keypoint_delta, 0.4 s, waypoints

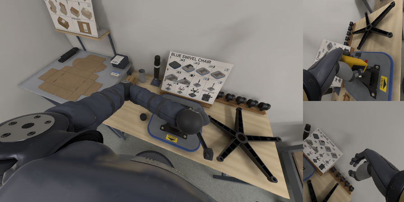R 523 195 222, 1 94 34, 2 -34 94, 17, tips 15 31 124, 23 62 125, 6 63 125, -10 40 66, -21 39 60. L 200 472 173, -6 98 19, -93 1 -37, 33, tips 29 -24 123, 19 -74 126, 4 -68 125, -12 -61 120, -28 -67 109. Base. Head 21 57. Camera 728, 0 84 55, 100 0 0

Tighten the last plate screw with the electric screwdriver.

R500500500500502496500499504t500500500i500500500m500500500r500500500l500500500 L454483513532499528509500480t498458481i501529491m501512495r500500500l500500500 B500500500 E499500
